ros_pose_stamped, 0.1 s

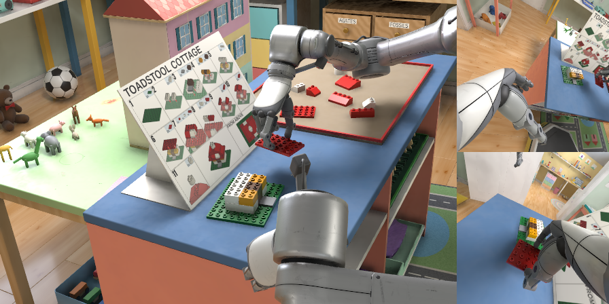R 558 -222 82, -10 9 -99, 68 73 -1, 34, tips 14 15 126, 16 83 125, 7 47 74, -11 45 65. L 603 298 176, -53 -62 -57, -83 25 50, 104, tips 9 10 133, 25 -112 135, 6 -113 135, -11 -113 131. Base. Camera 719 974 716, -3 -88 -48, -100 7 -7
right_pose: {position: {x: 0.5584, y: -0.2222, z: 0.0815}, orientation: {x: -0.365, y: -0.929, z: -0.021, w: 0.065}}
right_gripper: {position: 0.0338}
right_thumb: {thumb_x: 0.0135, thumb_y: 0.0152, thumb_z: 0.1260}
right_index: {index_x: 0.0163, index_y: 0.0835, index_z: 0.1254}
right_middle: {middle_x: 0.0067, middle_y: 0.0470, middle_z: 0.0736}
right_ring: {ring_x: -0.0106, ring_y: 0.0445, ring_z: 0.0652}
left_pose: {position: {x: 0.6035, y: 0.2985, z: 0.1757}, orientation: {x: 0.611, y: -0.642, z: 0.048, w: 0.460}}
left_gripper: {position: 0.1037}
left_thumb: {thumb_x: 0.0088, thumb_y: 0.0099, thumb_z: 0.1331}
left_index: {index_x: 0.0249, index_y: -0.1125, index_z: 0.1349}
left_middle: {middle_x: 0.0065, middle_y: -0.1126, middle_z: 0.1353}
left_ring: {ring_x: -0.0114, ring_y: -0.1131, ring_z: 0.1313}
base: {forward: 0.0000, left: 0.0000, turn_left: 0.000}

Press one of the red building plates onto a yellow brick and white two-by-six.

right_pose: {position: {x: 0.5979, y: -0.1618, z: 0.0813}, orientation: {x: -0.298, y: -0.952, z: -0.024, w: 0.071}}
right_gripper: {position: 0.0183}
right_thumb: {thumb_x: 0.0135, thumb_y: 0.0214, thumb_z: 0.1250}
right_index: {index_x: 0.0171, index_y: 0.0788, index_z: 0.1248}
right_middle: {middle_x: 0.0067, middle_y: 0.0470, middle_z: 0.0742}
right_ring: {ring_x: -0.0106, ring_y: 0.0446, ring_z: 0.0655}
left_pose: {position: {x: 0.6033, y: 0.2985, z: 0.1759}, orientation: {x: 0.611, y: -0.641, z: 0.048, w: 0.461}}
base: {forward: 0.0001, left: 0.0001, turn_left: 0.000}
